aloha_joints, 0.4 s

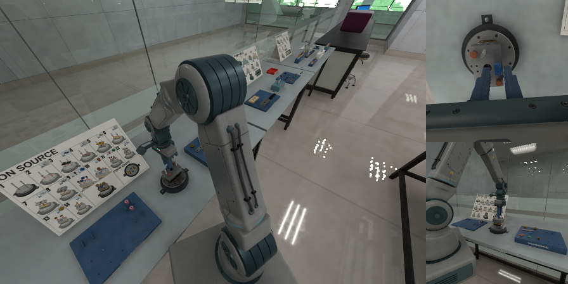R joints -9 21 12 115 -2 46 -99, 472 153 130, -4 5 -100, 87 50 -1, 20. Torso joints 534. Base. Camera -1 120 698, 65 -26 -71, -37 -93 0
[-0.150, 0.371, 0.210, 1.998, -0.026, 0.797, -1.730, 0.18, 0.534, 0.000, 0.000, 0.000]

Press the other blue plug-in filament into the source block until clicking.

[-0.039, 0.290, 0.193, 1.968, -0.014, 0.903, -1.862, 0.18, 0.534, 0.000, 0.000, 0.000]
